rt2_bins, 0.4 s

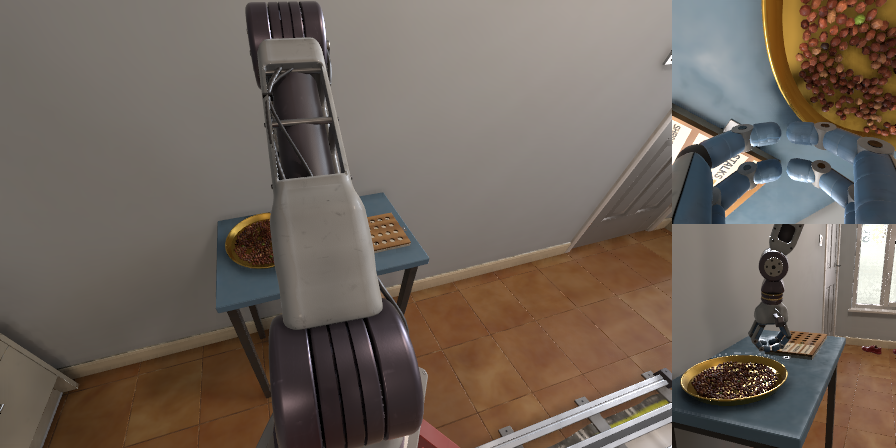R 507 -523 45, -4 -20 -98, 97 -23 0, 4, tips 18 -9 131, 18 10 130, -18 10 131, -18 -10 131. Head -69 42. Camera 173 112 706, 27 -70 -66, -93 -36 0

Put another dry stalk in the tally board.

0 191 170 125 127 128 178 247 128 128 128 128 128 128 128 128 128 128 128 128 128 128
